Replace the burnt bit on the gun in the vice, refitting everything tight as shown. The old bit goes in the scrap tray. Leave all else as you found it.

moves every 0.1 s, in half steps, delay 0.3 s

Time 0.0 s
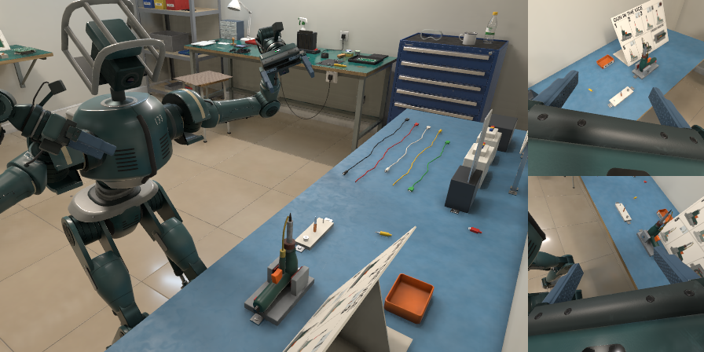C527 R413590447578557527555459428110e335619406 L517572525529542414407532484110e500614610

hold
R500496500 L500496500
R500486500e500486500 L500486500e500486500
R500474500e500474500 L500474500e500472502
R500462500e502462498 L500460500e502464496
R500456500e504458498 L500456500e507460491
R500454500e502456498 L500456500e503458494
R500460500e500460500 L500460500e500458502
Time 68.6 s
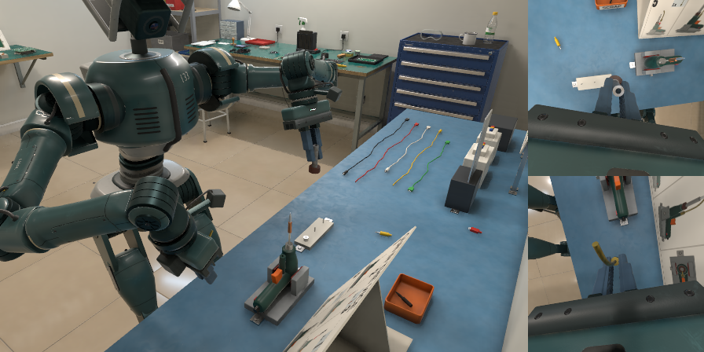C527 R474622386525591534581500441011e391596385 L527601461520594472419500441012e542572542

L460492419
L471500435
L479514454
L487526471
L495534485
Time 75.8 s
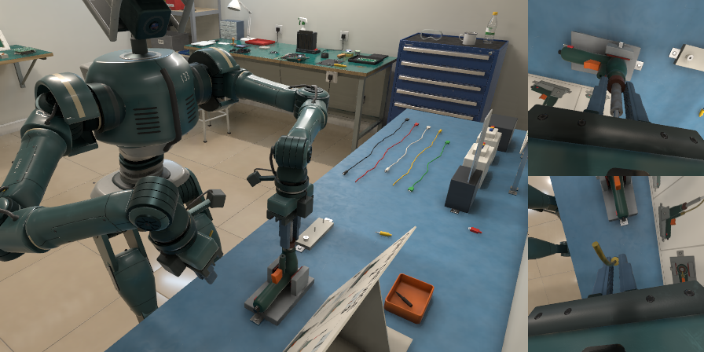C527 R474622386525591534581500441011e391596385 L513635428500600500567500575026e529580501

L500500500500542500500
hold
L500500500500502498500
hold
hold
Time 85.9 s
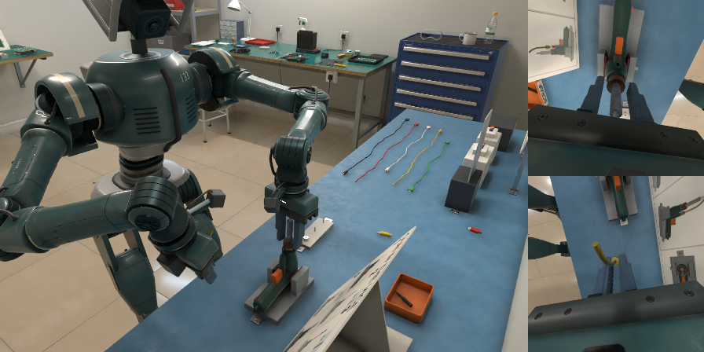C527 R474622386525591534581500441011e391596385 L513636428500600500419500559036e529581501

L500500500500394500500
L500502500500394500500e498514502
L500502500500394500500
L500500500498394500500
L500500500500394500500
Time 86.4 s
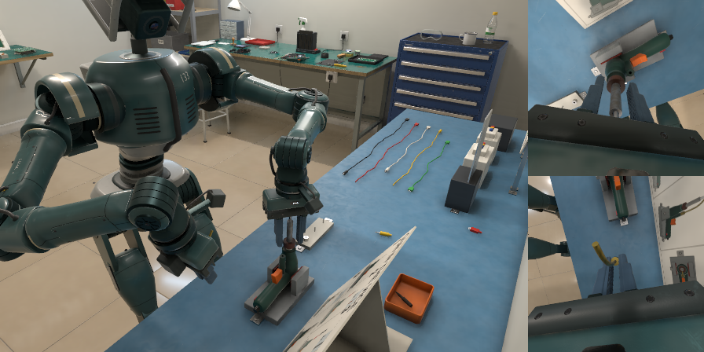C527 R474622386525591534581500441011e391596385 L513635428500600500406500466036e529582501

L500500500500392500500
L500500500500392500500
L500500500500394500500
L500500500500394500500
L500500502500394500500
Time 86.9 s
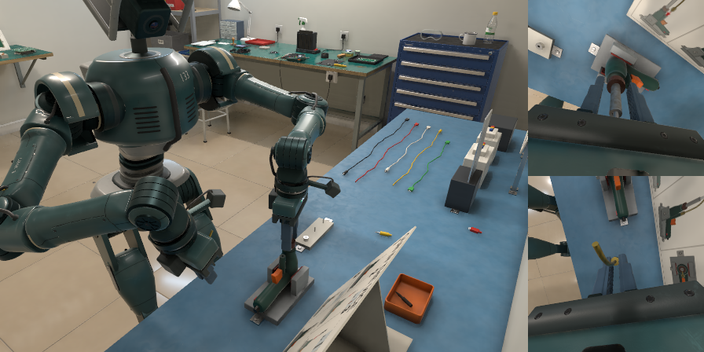C527 R474622386525591534581500441011e391596385 L513636428500600500476500403036e528585501

L500500502500400500500
L500500500500436500500
hold
hold
L500500500500500500464
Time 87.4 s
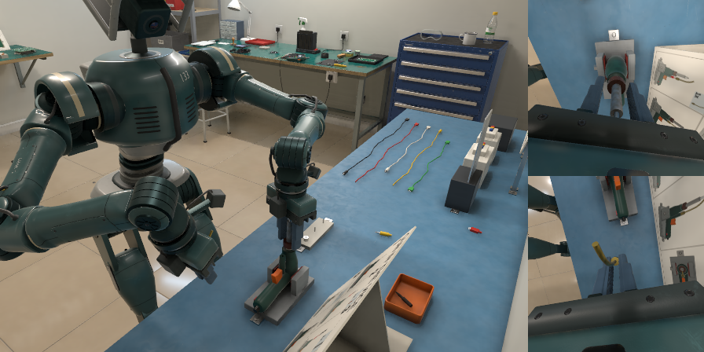C527 R474622386525591534581500441011e391596385 L513636428500600500560500420036e528587501

hold
hold
hold
L500500500500508500500
L500500500500544500500
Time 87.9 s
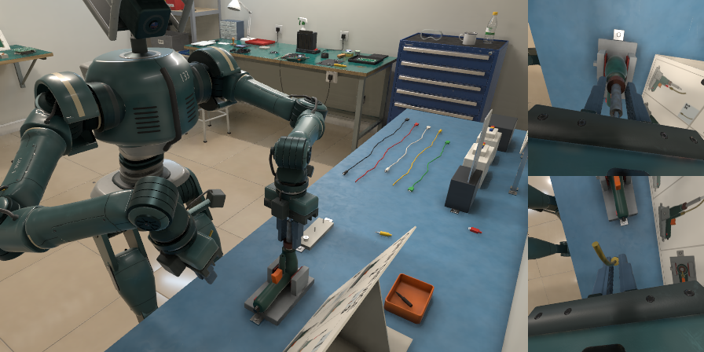C527 R474622386525591534581500441011e391596385 L513636428501600500574500433027e528588501

L500500500500584500500
L500500500500602500500
L500500500500606500500
L500500500500606500500
L500500500500606500500
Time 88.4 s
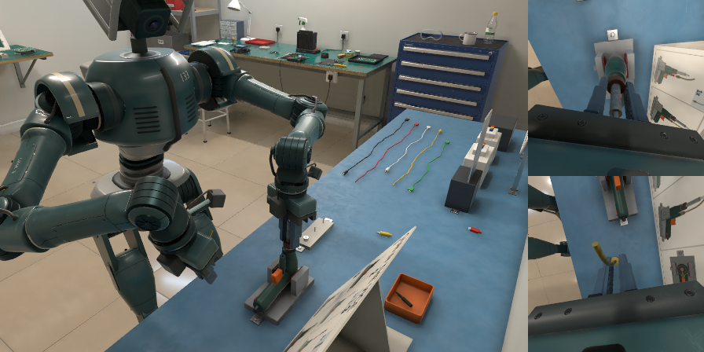C527 R474622386525591534581500441011e391596385 L513636428500600500557500418026e528587501

L500500500500606500500
L500500500500608500500
L500500500500606500500
L500500500500606500500
L500500502500606500500
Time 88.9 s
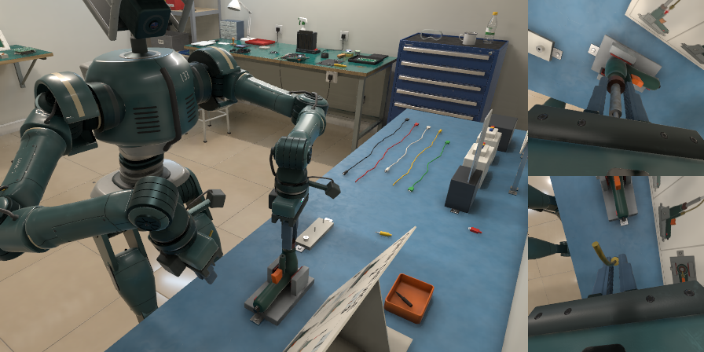C527 R474622386525591534581500441011e391596385 L513636428500600500455500411026e529584501

L500500502500606500500
L500500502500606500500
L500500500500608500500
L500500500500608500500
L500500500500608500500
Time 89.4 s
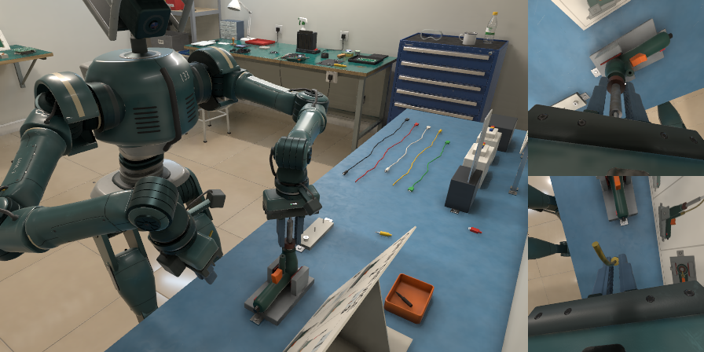C527 R474622386525591534581500441011e391596385 L513636428500600500401500488026e529583501

L500500500500608500500
L500500500500606500500
L500500500500606500500
L500500500500606498500
L500500500500606498500
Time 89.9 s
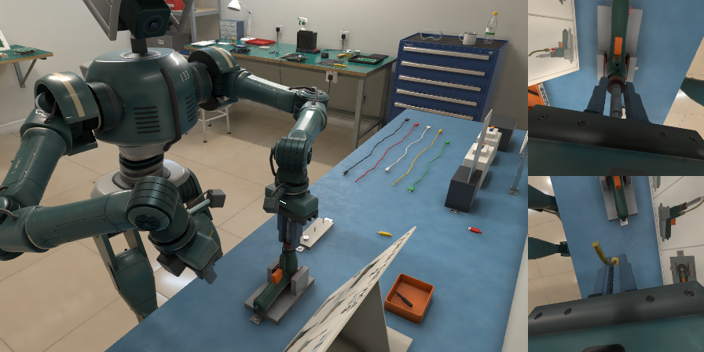C527 R474622386525591534581500441011e391596385 L513636428500600500435500576026e529581501

L500500500500608500500
L500500500500606500500
L500500500500606500500
L500500500500608500500
L500500500500606500500
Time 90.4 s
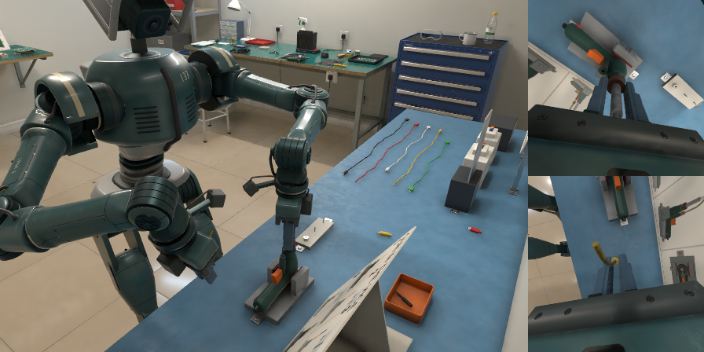C527 R474622386525591534581500441011e391596385 L513636428500600500528500596026e529580501

L500500500500606500500
L500500500500600500500
L500500498500562500500
L500500498500524500500
hold
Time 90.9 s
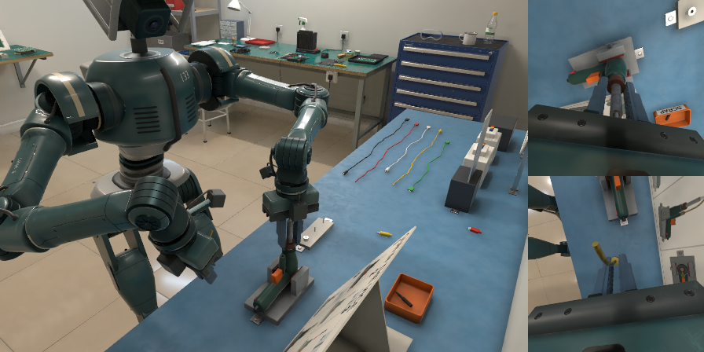C527 R474622386525591534581500441011e391596385 L513636428500600500595500530026e529579501

hold
L500498500500498500510
hold
hold
L500500500500500500500
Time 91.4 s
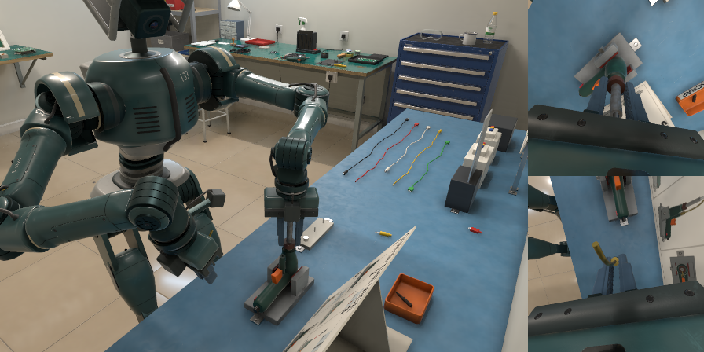C527 R474622386525591534581500441011e391596385 L513636428500600500600500502026e529579501

L500500500500494500500
L500502500500456500500
L500500500500416500500
L500500500500398500500
L500500500500394500500
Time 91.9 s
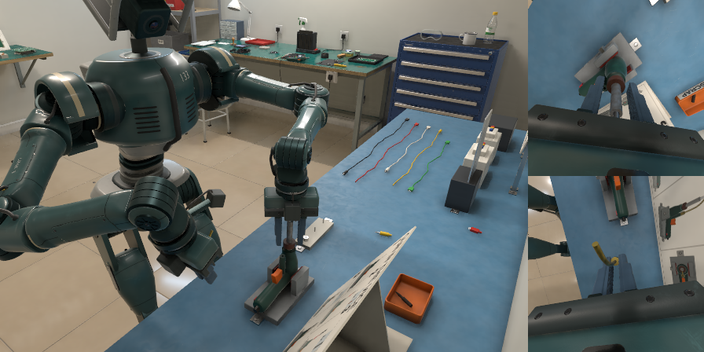C527 R474622386525591534581500441011e391596385 L513636428500600500600500504036e529578501

L500502500500394500500
L500500500500394500500
L500500500500392500500
L500500500500394500500
L500500500500394500500
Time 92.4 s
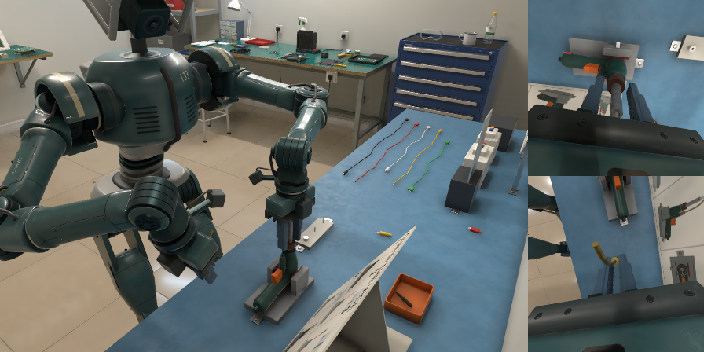C527 R474622386525591534581500441011e391596385 L513636428500600500560500580036e529579500

L500500500500394500500
L500500500498392500500
L500500500498394500500
L500500500500394500500
L500500500500392500500
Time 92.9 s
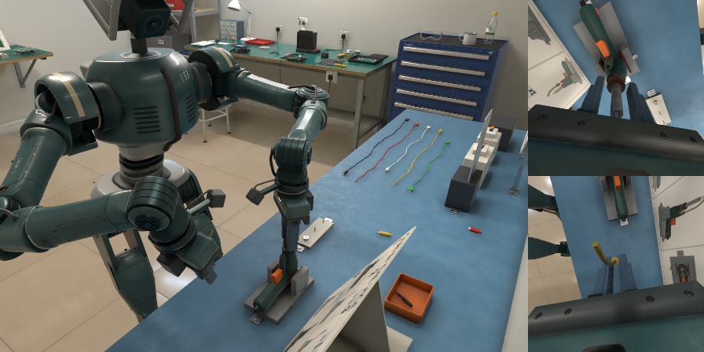C527 R474622386525591534581500441011e391596385 L513636428500600501467499594036e529580500

L500500500500392500500
L500500500500394500500
L500500500500394500500
L500500500500394500500
L500502502500394500500
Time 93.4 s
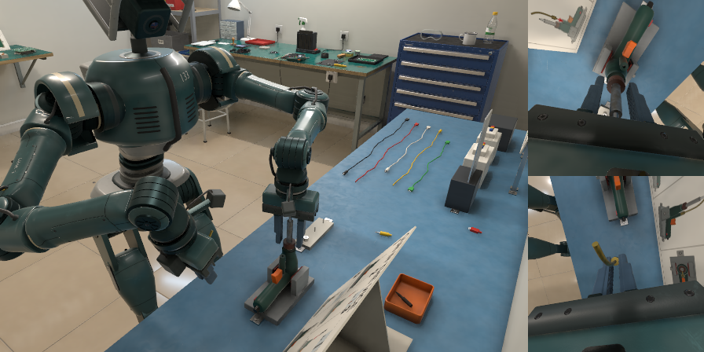C527 R474622386525591534581500441011e391596385 L513636428500600500403500524036e529581501

L500502500500392500500e498516502
L500500500498394500500
L500500500500392500500
L500500500500392500500
L500500500500394500500
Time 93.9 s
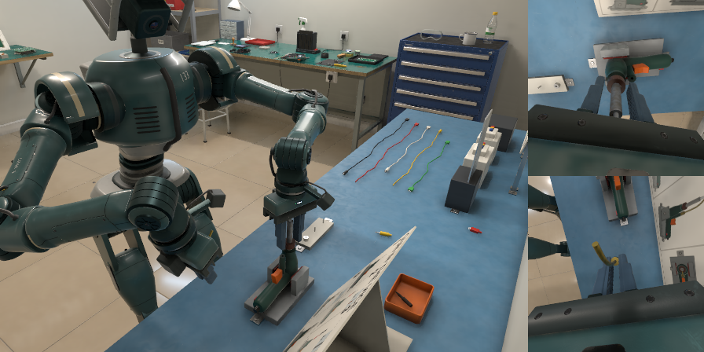C527 R474622386525591534581500441011e391596385 L513636428500600500426500433036e529584501

L500500500500396500500
L500500500500396500500
L500500500500392500500
L500500500500400500500
L500500500500436500500
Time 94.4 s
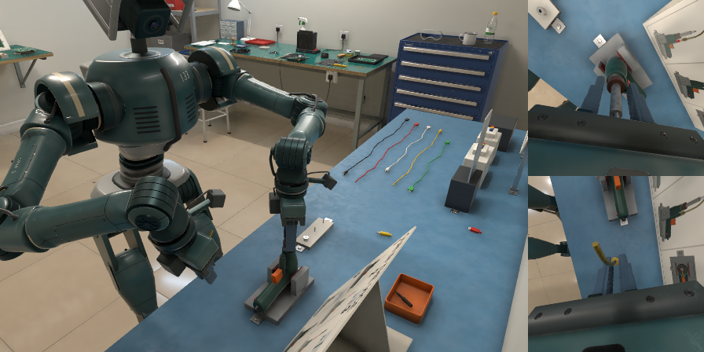C527 R474622386525591534581500441011e391596385 L513636428500600500506500400036e528586501

hold
hold
L500500500500500500464
hold
hold
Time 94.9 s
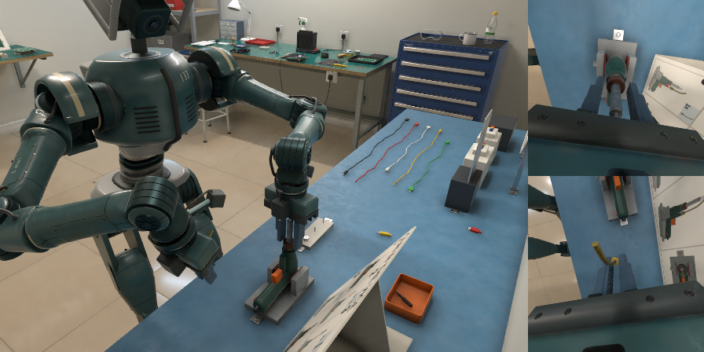C527 R474622386525591534581500441011e391596385 L513636428500600500574500433036e528588500

hold
L500500500500508500500
L500500500500544500500
L500500500500584500500
L500500500500602500500
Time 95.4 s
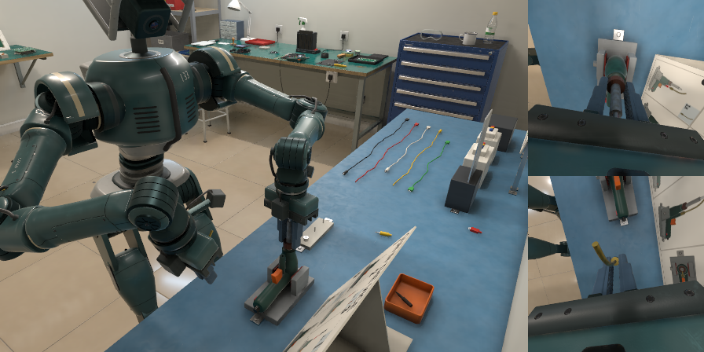C527 R474622386525591534581500441011e391596385 L513636428500600500574500433026e528588500

L500500500500604500500
L500500500500606500500
L500500500500606500500
L500500500500608500500
L500500500500608500500
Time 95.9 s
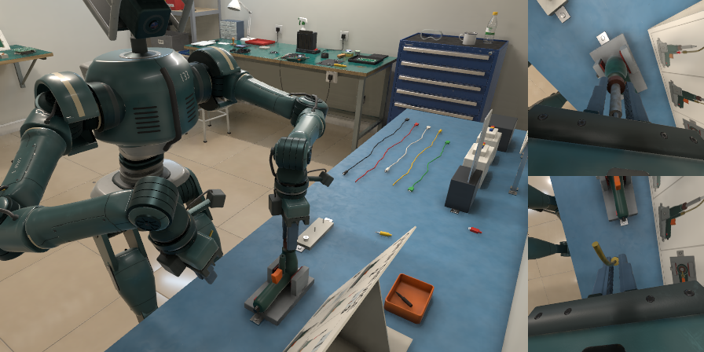C527 R474622386525591534581500441011e391596385 L513636428500600500513500401026e528586501

L500500500500606500500
L500500500500606500500
L500500502500606500500
L500500502500606500500
L500500502500608498500
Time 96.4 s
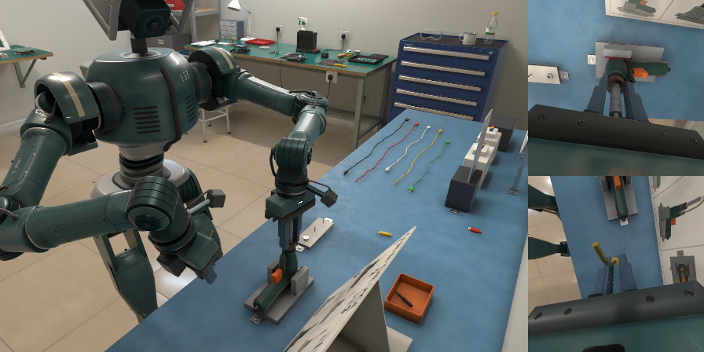C527 R474622386525591534581500441011e391596385 L513636428500600500431500427026e529584501

L500500500500606498500
L500500500500606500500
L500500500500608500500
L500500500500606500500
L500500500500606498500
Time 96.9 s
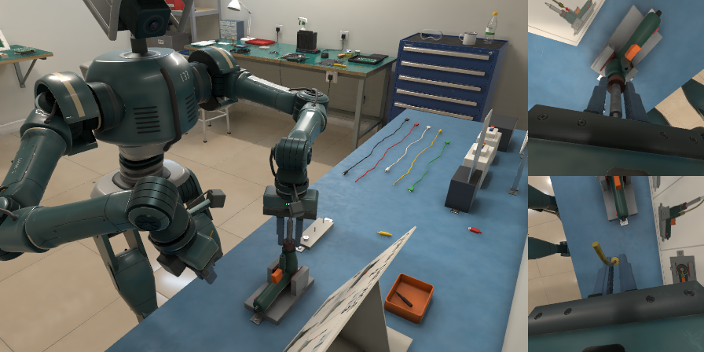C527 R474622386525591534581500441011e391596385 L513636428500600500403500526026e529582501

L500500500500606498500
L500500500500608500500
L500500500500606500500
L500500500500606500500
L500500500500606500500
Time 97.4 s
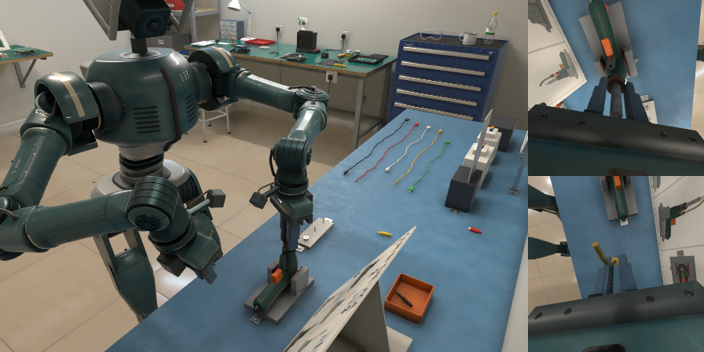C527 R474622386525591534581500441011e391596385 L513636428500600500469500595026e529581500

L500500500500608500500
L500500500500610500500
L500500500500600500500
L500500500500566500500
L500500500500526500500
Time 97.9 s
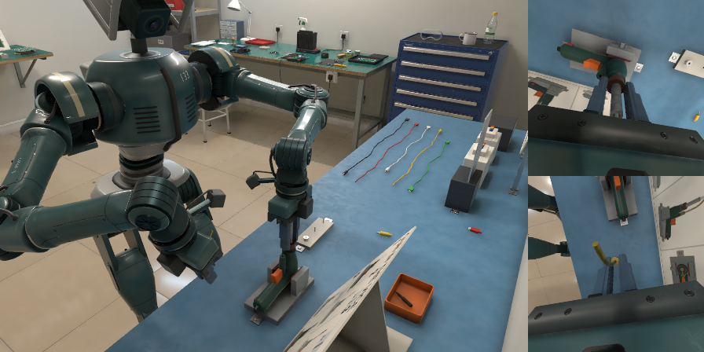C527 R474622386525591534581500441011e391596385 L513636428500600500561500579026e529579501

hold
hold
L500500500500502500518
hold
hold
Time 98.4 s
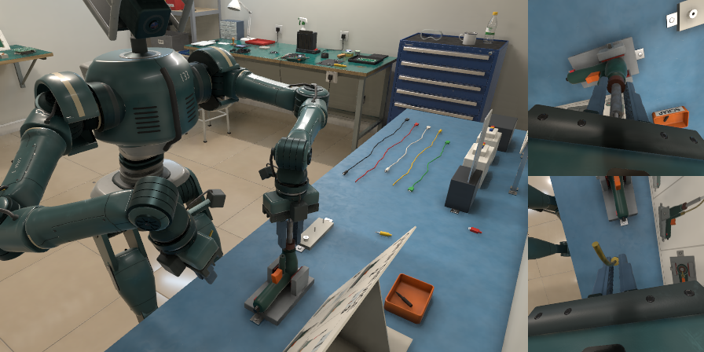C527 R474622386525591534581500441011e391596385 L513636428500600500591500542026e529579501

hold
L500496500
L500478500
L500458500
L500440500
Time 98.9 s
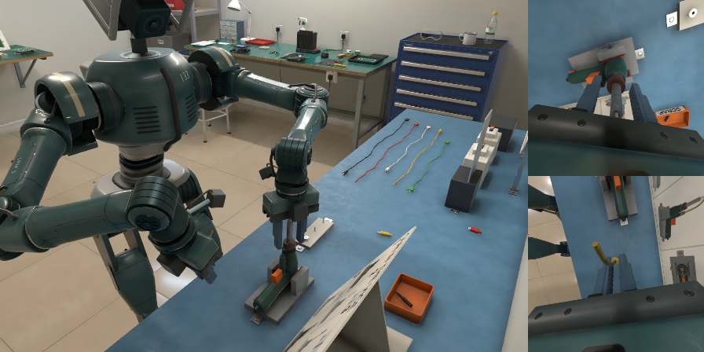C527 R474622386525591534581500441011e391596385 L513636428500600500591500541044e529579501

L500430502
L500424500
L500422502
L501424508
R502500502 L506430519500498500500
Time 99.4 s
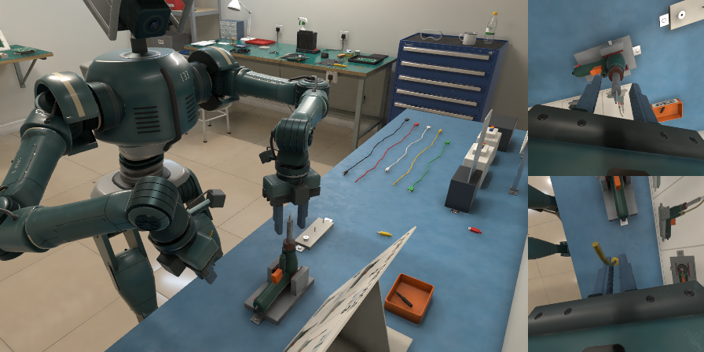C527 R474622386525591534581500441011e391596385 L513624428500600500591500541044e530573501

R516502516 L515448534494492497500
R537504532 L523470551489486493500
R554506546 L531484570485482492500
R561508555 L538488582483480492500
R564510557 L539490588483478492500
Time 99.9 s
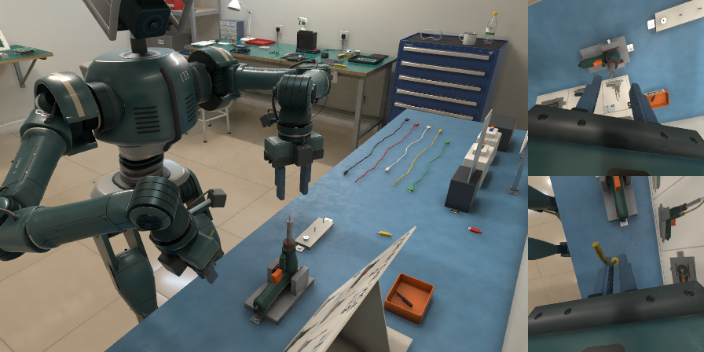C527 R476623387525591534581500441011e392596385 L515606432501600498590500544044e531564504

R564508557 L537492590483478492500
R561510553 L537492588483478492500
R555510550 L538492584485480492500
R544512543 L531492572489484493500
R534514538 L522494557490488495500
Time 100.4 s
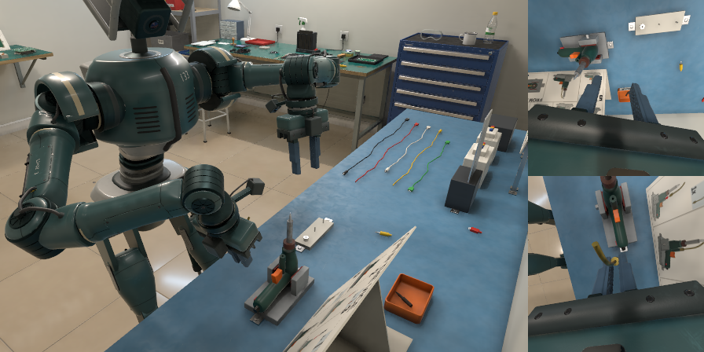C527 R491625401524591534581500441011e407598388 L523602454510598483580502559044e541565532

R529518533 L513498531496492498500
R527520533 L505500511
R525520531
R521518528500500498500 L500500498500500500500
R512510517 L500500500
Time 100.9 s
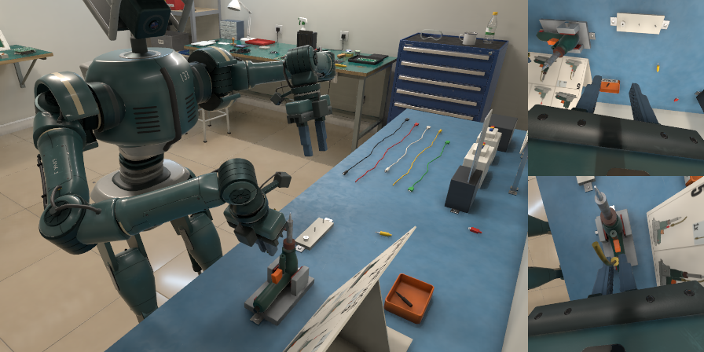C527 R503628413524591534581500441011e417599393 L530601470518595475572505569044e541567553

R503504506
hold
hold
R506504505
R509510511
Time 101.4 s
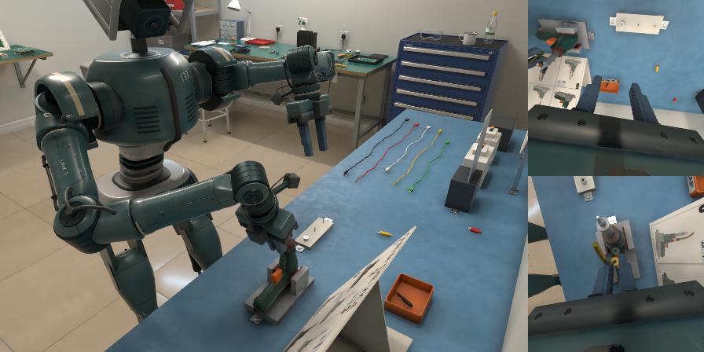C527 R507632418525591534581500441011e421601395 L530601470518595475572505570044e541567553

R510512515
R509512513
R505512507
R502512502
R500510500
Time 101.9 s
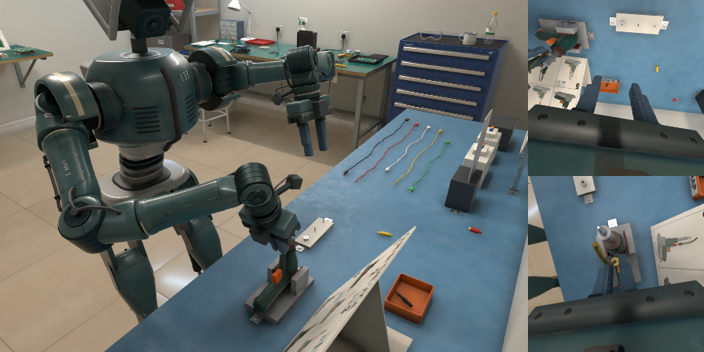C527 R509634421525591534581500441011e422602396 L530601470518595475572505570044e541567553

R500510500
R500512500
R500514500
hold
hold
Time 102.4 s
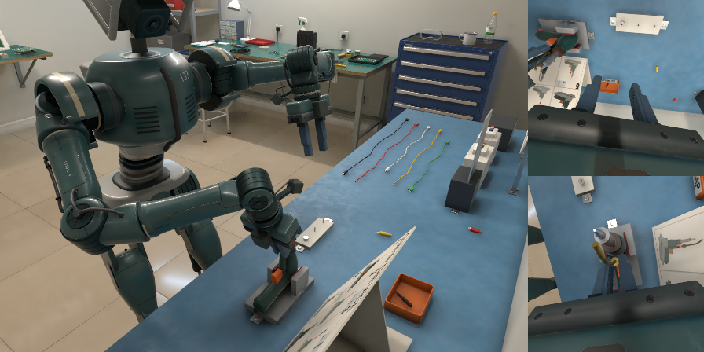C527 R509637421525591534581500441011e422603397 L530601470518595475572505570044e541567553

R500508500
R500514500
R500522500 L500500500
R500526500
R500526498
hold
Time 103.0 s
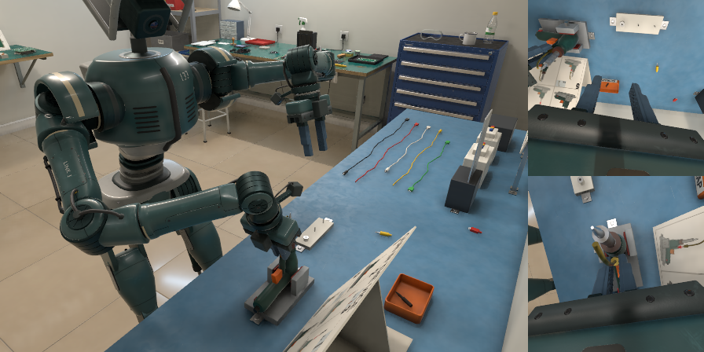C527 R509638421526590534581499441011e422604397 L530601470518595475572505570044e541567553

hold
R498514498
R498508498
R498502498
R500496498
hold
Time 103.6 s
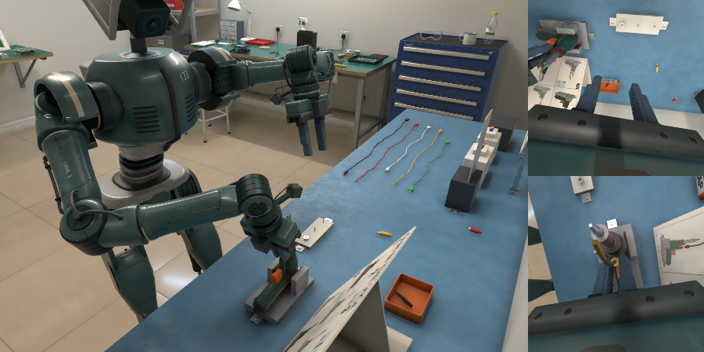C527 R509639421526590535581499441011e422604397 L530601471518595475572505570044e541567553

R500494498
hold
hold
R500496498
R500498498500500500521
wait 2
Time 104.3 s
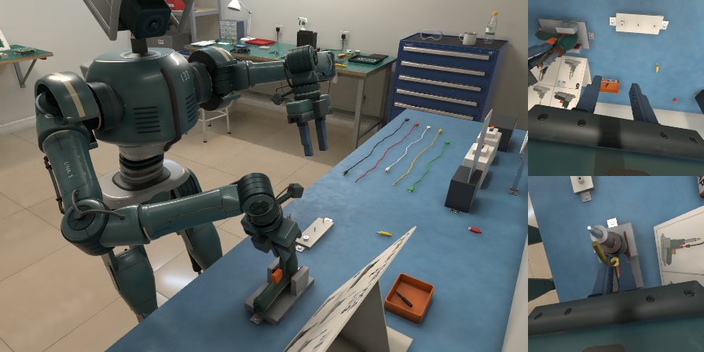C527 R509639421525591534581500441011e422604397 L530601470518595475572505570044e541567553

R498502500
hold
R500502502
R500498500
R497482494
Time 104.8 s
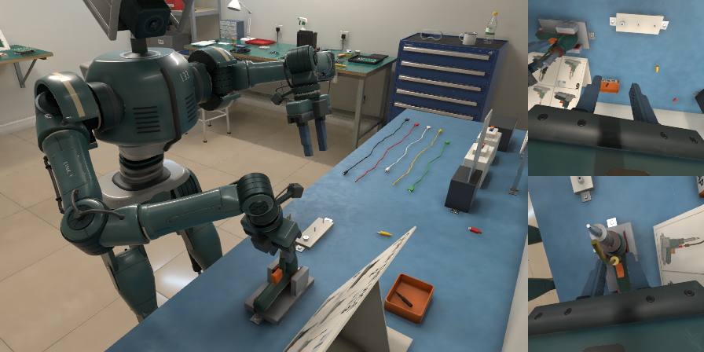C527 R509639421525591534581500441032e422604397 L530601470518595475572505570044e541567553

R489464487
R486452482
R484448480
R482448478
R476450477500500500518
R462448474e476486483
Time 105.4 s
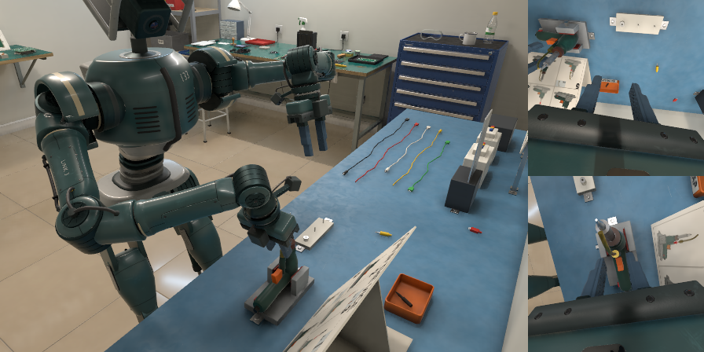C527 R507633419525591534581500441032e421601395 L530601470518595475572505570044e541567553

R449448471
R437450467
R433452467
R441460472
R456470479500500502500
